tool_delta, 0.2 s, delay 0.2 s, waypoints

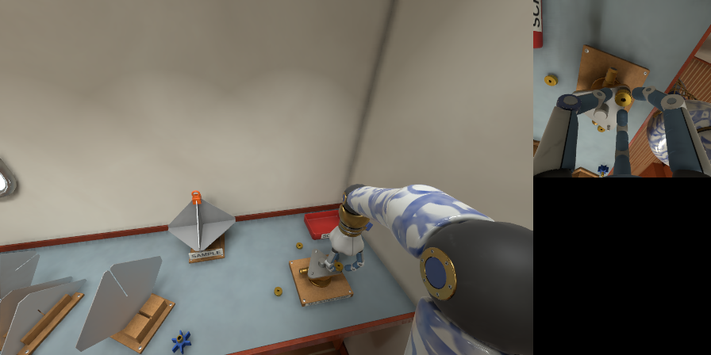R 223 557 384, 0 100 0, 2 0 -100, 34, tips 0 -25 147, 22 12 147, -22 13 147. Base. Camera 668, 0 54 84, 100 0 0

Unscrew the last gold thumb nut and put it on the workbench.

R500500502500501522501t500501500i499501499m501501500 B501500500
